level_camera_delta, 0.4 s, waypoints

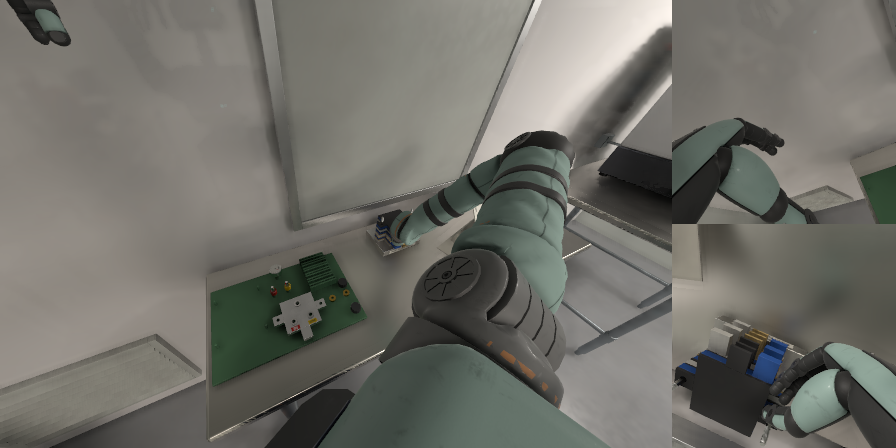R 212 537 586, 5 23 97, -1 97 -23, 11, tips 13 28 104, 18 51 105, 4 51 105. L -258 3 269, 0 100 0, 72 0 -70, 81, tips 13 10 103, 18 -89 104, 3 -90 105. Base. Head -46 41. Camera 691, 0 66 75, 100 0 0

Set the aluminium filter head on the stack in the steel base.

R494493495498504502502t500499500i500501500m500500500 L500500500 B500500500
